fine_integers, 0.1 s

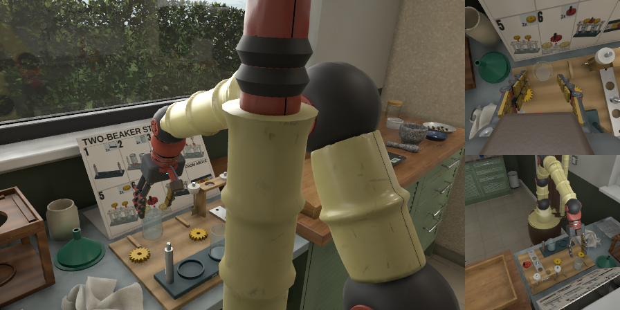R 626 240 129, 39 15 -91, 35 -94 0, 68. Base. Camera -194 260 601, 89 -25 -38, -25 -97 4
62576,23958,12917,-29457,-5276,-6450,6839,0,0,0

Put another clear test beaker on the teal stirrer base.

62922,24060,12164,-29456,-5277,-6449,6841,23,6,-1
